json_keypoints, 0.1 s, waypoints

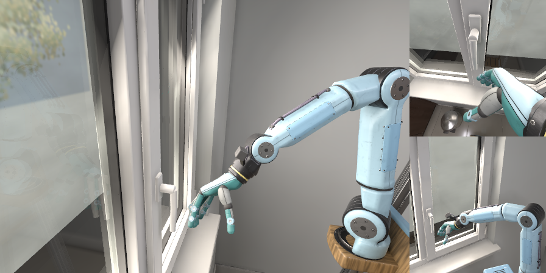R 659 187 1419, -4 57 -82, 97 -17 -16, 87, tips 16 -5 125, 21 98 126, 4 96 125, -13 97 122, -28 94 108. Camera 602 662 1822, 16 -93 -33, -98 -19 5
{"arm": {"points": [663.9, 118.7, 1517.5, 606.9, 195.8, 1427.7, 711.1, 177.8, 1410.1], "thumb": [15.9, -5.4, 124.5], "index": [21.1, 98.0, 126.0], "middle": [4.2, 95.7, 125.3], "ring": [-12.5, 97.1, 122.0], "little": [-27.8, 93.8, 107.5]}}

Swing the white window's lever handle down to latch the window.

{"arm": {"points": [642.9, 131.4, 1530.4, 580.1, 195.2, 1431.6, 694.0, 178.7, 1416.7], "thumb": [15.4, -12.0, 123.4], "index": [21.1, 106.0, 124.0], "middle": [4.2, 106.1, 125.7], "ring": [-12.1, 105.5, 121.9], "little": [-26.9, 101.5, 103.8]}}
